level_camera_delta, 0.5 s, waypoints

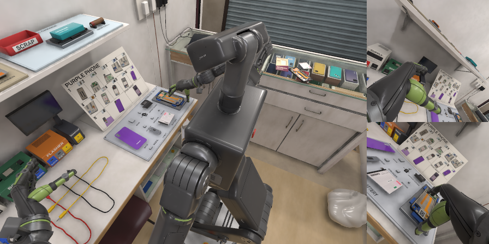R -34 722 837, -26 96 7, -94 -27 21, 96, tips 15 -10 124, 24 104 125, 6 104 125, -10 40 66, -21 39 60. L -369 464 244, 19 17 97, 97 11 -21, 96, tips 15 12 123, 21 -106 124, 4 -106 125, -13 -107 122, -28 -104 102. Base. Camera 773, -1 75 66, 100 1 0

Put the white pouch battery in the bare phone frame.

R470494449499437488500t500500500i500500500r500500500l500500499 L500500500t500500500 B500500500
